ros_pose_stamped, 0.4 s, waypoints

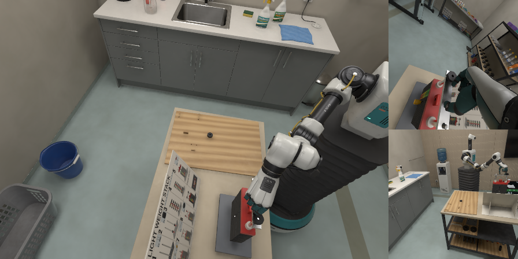R 652 -277 369, 0 0 -100, 99 16 0, 28, tips 15 14 124, 16 72 125, 6 44 74, -10 40 66, -21 39 59. Base. Camera 971 -377 1048, -53 -29 -80, -56 83 7
pose: {position: {x: 0.6524, y: -0.2768, z: 0.3693}, orientation: {x: 0.646, y: 0.763, z: -0.002, w: 0.000}}
gripper: {position: 0.0284}
thumb: {thumb_x: 0.0151, thumb_y: 0.0144, thumb_z: 0.1241}
index: {index_x: 0.0155, index_y: 0.0719, index_z: 0.1245}
middle: {middle_x: 0.0063, middle_y: 0.0436, middle_z: 0.0742}
ring: {ring_x: -0.0096, ring_y: 0.0401, ring_z: 0.0657}
little: {little_x: -0.0209, little_y: 0.0395, little_z: 0.0595}
base: {forward: 0.0000, left: 0.0000, turn_left: 0.000}

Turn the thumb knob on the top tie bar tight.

pose: {position: {x: 0.6462, y: -0.2641, z: 0.3693}, orientation: {x: 0.644, y: 0.765, z: -0.002, w: -0.001}}
gripper: {position: 0.0328}
thumb: {thumb_x: 0.0150, thumb_y: 0.0148, thumb_z: 0.1240}
index: {index_x: 0.0166, index_y: 0.0809, index_z: 0.1258}
middle: {middle_x: 0.0063, middle_y: 0.0432, middle_z: 0.0741}
ring: {ring_x: -0.0097, ring_y: 0.0402, ring_z: 0.0652}
little: {little_x: -0.0207, little_y: 0.0394, little_z: 0.0595}
base: {forward: -0.0001, left: 0.0003, turn_left: 0.001}
